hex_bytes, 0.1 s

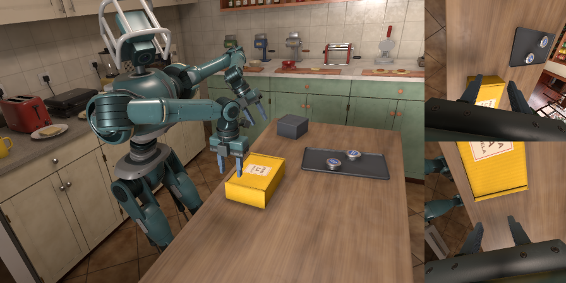R 13 487 744, 0 100 0, 87 0 -50, 50. L 148 458 1065, 42 87 -24, 76 -49 -43, 50. Base. Camera 1512, -4 45 89, 100 10 0

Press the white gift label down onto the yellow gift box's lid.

done
